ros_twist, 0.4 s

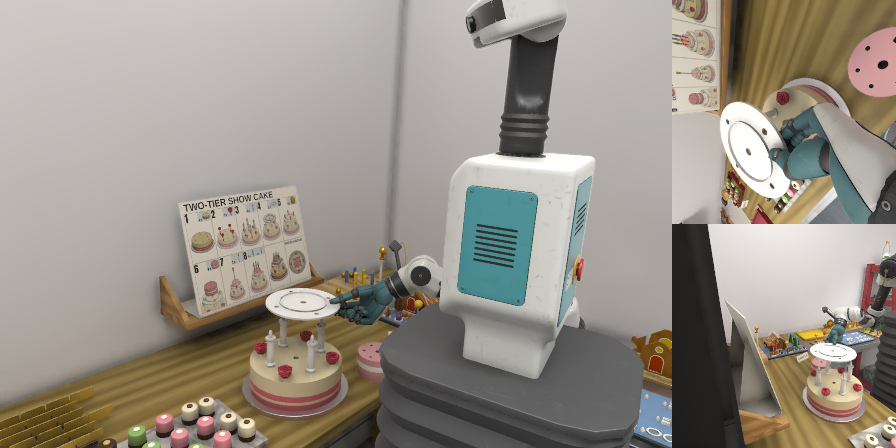R 417 -194 212, 62 78 -7, 38 -37 -85, 0, tips 24 42 123, 24 56 125, 6 47 123, -10 42 56, -22 42 51. Base. Camera -173 740 691, 52 -82 -25, -84 -55 4

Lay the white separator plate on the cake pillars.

twist: {linear: {x: 0.007, y: 0.022, z: -0.042}, angular: {x: 0.00, y: 0.06, z: 0.14}}
gripper: {position: 0.000}
thumb: {thumb_x: 0.000, thumb_y: 0.000, thumb_z: 0.000}
index: {index_x: 0.000, index_y: 0.000, index_z: 0.000}
middle: {middle_x: 0.000, middle_y: 0.000, middle_z: 0.000}
ring: {ring_x: 0.000, ring_y: 0.000, ring_z: 0.000}
little: {little_x: 0.000, little_y: 0.000, little_z: 0.000}
cmd_vel: {linear: {x: 0.000, y: 0.000}, angular: {z: 0.000}}
